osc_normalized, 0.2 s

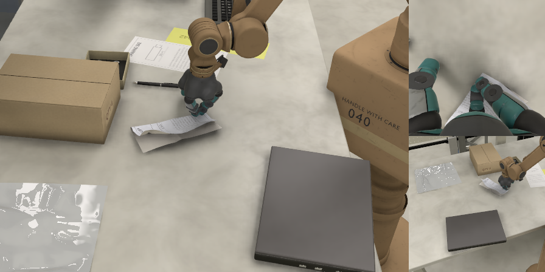R 521 -320 20, -3 -10 -100, 30 95 -10, 42, tips 0 -77 120, 8 4 119, -8 5 119. Camera 1387 548 910, -56 -54 -62, -72 69 4

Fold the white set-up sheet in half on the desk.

[0.000, 0.000, 0.000, 0.000, 0.000, 0.000, 0.40, 0.000, 0.000, 0.000, 0.045, 0.022, 0.028, 0.004, 0.001, -0.006]
